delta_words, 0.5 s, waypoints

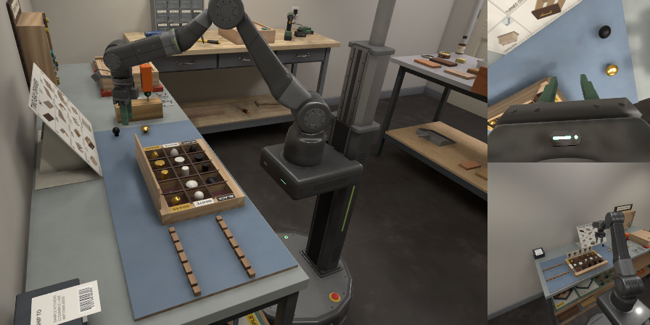R -374 533 1131, 0 100 -1, -3 1 100, 44. Base. Camera 660, 3 52 85, 100 -6 0

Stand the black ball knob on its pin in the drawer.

R left 78 down 36 away 89 ccw 8 B500500500
